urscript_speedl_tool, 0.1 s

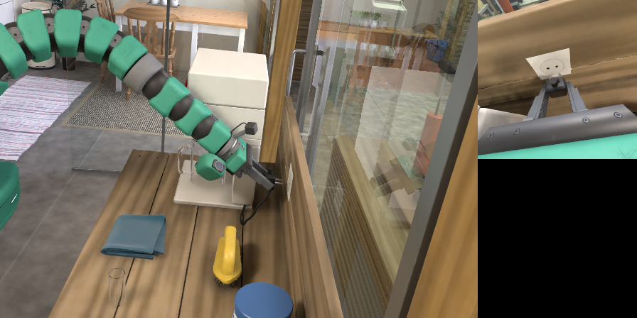R 131 589 1131, 80 60 -1, -1 0 -100, 35. Camera 1579, 4 43 90, 100 -10 0

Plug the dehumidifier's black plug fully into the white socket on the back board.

speedl(in_tool([0.003, -0.008, 0.003, 0.00, 0.00, 0.00]), a=5)
rq_move(196)
